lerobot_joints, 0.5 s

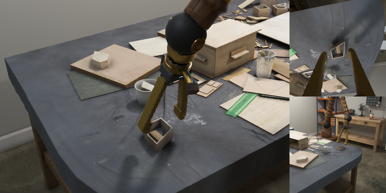R joints 26 24 119 -35 34 94, 649 -415 848, -1 -34 -94, 100 -3 0, 102. Camera 1155 338 1470, -44 -74 -51, -84 54 -5
{"j1.pos": 25.7, "j2.pos": 24.1, "j3.pos": 118.6, "j4.pos": -34.5, "j5.pos": 33.7, "j6.pos": 94.2, "grip.pos": 73}

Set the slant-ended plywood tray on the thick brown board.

{"j1.pos": 26.9, "j2.pos": 27.2, "j3.pos": 119.0, "j4.pos": -37.7, "j5.pos": 30.5, "j6.pos": 96.8, "grip.pos": 67}
